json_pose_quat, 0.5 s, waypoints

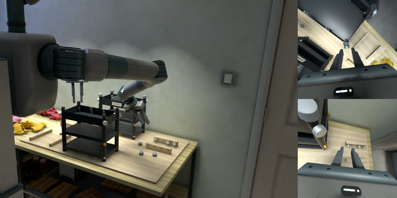R 762 -210 946, 53 -28 -80, -12 -96 25, 32. L 598 188 1058, -5 -6 -100, -75 66 0, 34. Base. Camera -626 -879 1511, 87 41 -26, 44 -90 5
{"right": {"position": [0.762, -0.210, 0.946], "rotation": [0.140, 0.948, -0.024, 0.285], "gripper": 0.032}, "left": {"position": [0.598, 0.188, 1.058], "rotation": [0.035, 0.414, -0.910, 0.017], "gripper": 0.034}, "base": [0.000, 0.000, 0.000]}

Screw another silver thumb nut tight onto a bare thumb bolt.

{"right": {"position": [0.794, -0.252, 0.839], "rotation": [0.187, 0.947, 0.053, 0.255]}, "left": {"position": [0.598, 0.185, 1.057], "rotation": [0.034, 0.411, -0.911, 0.016]}}
